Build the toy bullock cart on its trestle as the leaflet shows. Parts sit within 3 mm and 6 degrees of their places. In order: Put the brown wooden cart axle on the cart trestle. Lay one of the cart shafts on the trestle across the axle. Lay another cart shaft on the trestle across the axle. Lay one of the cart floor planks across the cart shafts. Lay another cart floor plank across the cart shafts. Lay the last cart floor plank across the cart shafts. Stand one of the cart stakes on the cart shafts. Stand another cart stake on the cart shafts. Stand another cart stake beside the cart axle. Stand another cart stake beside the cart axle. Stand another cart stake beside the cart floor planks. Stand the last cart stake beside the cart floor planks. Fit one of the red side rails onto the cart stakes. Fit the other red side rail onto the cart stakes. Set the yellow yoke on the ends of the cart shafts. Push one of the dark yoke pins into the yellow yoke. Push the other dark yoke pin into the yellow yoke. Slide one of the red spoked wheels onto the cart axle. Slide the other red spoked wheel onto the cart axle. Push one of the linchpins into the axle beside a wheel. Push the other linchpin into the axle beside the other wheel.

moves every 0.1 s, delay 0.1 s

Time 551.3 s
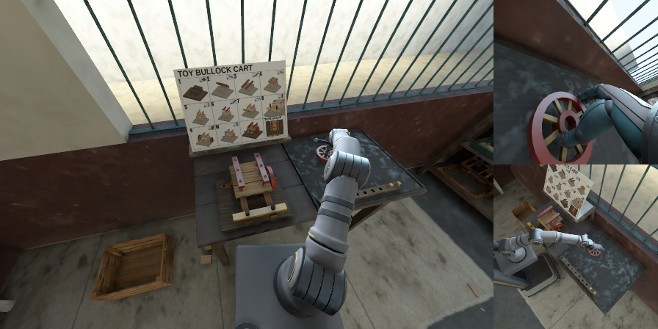C550 R607657401504600503556495583068t513501604i518583605m504582605e561584310

R493438494496494491500
R486438487496493490500
R477443478495493489500
R470449470495493488500
R463460463494492488500t500517499
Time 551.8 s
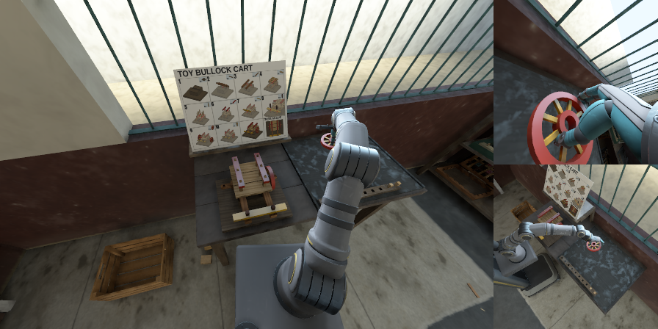C550 R602629396520598498546492588068t513501604i518583605m504582605e555570303

R458469458493492488500
R455476455493492488500
R454479454493492487500
R454481454493491487500
R454482454493491486500
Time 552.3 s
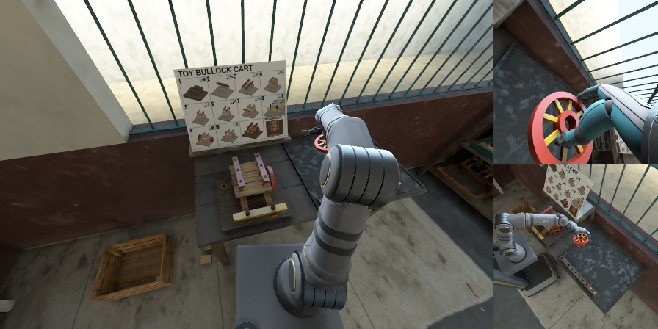C549 R586616379538592494534492594068t513502604i518583605m504582605e540553284

R454482454492491486500
R453482453492491486500
R453483454492491486500
R452484455492491486500
R450486457492491486500
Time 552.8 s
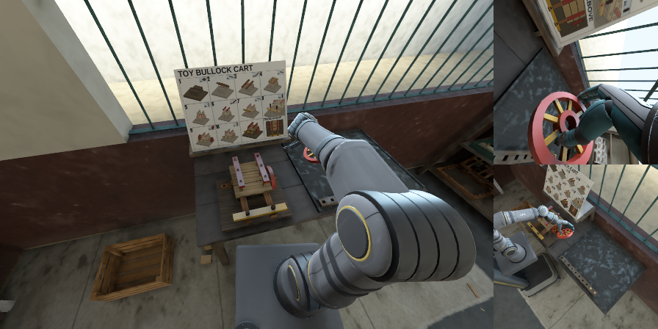C549 R563607356560580492517497598068t513502604i518583605m504582605e537547261

R448488458492491486500
R446491460491491485500
R444494462491491485500
R441498465491491485500
R439501468492491486500
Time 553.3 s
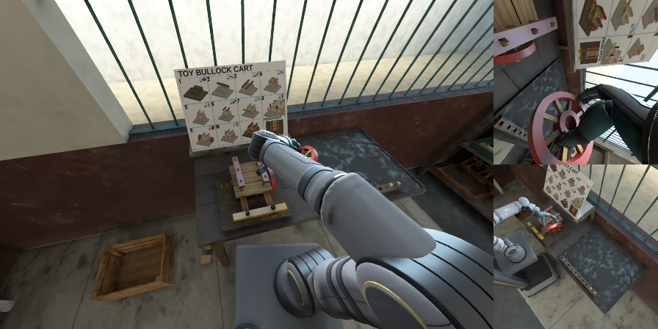C549 R543602340576565493504505600068t513502604i518583605m504582605e539547248

R438506472491491486500
R437509476491491486500
R436513480491491486500
R435516482492491487500
R435520486492491487500
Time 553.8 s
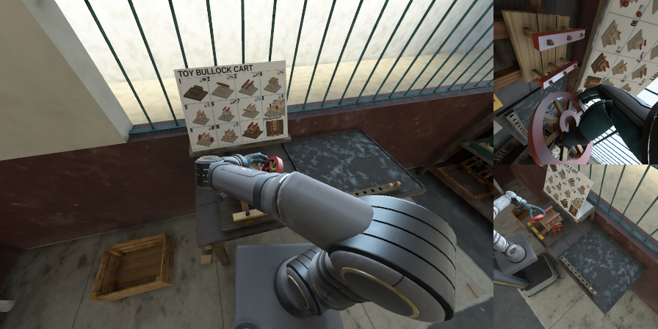C549 R512604327590544499491519598068t513502604i518583605m504582605e533547256

R435522489492491487500
R436525493492491487500
R437527495492491488500
R439529497493492488500
R439530498493492489500e444540523
